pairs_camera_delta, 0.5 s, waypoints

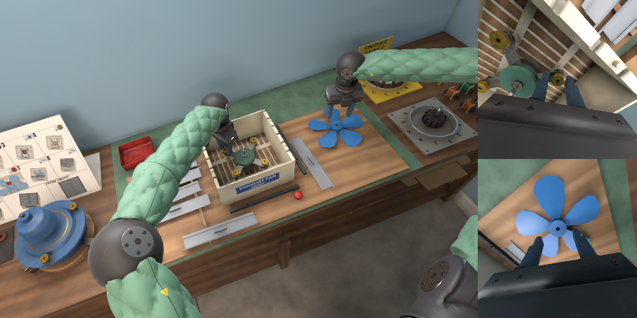R 363 -163 1038, 12 58 81, 99 -10 -7, 58. L -47 -36 1023, 12 57 81, -70 -53 47, 31. Base. Camera 879, -11 -58 -81

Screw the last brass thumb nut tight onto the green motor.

R: position x=+0 y=+0 z=+0 | L: position x=-1 y=+0 z=-1 rotation rx=-0.5 ry=-1.3 rz=-1.8 grip=-31 | base forward=+0 left=+0 turn_left=+0.0
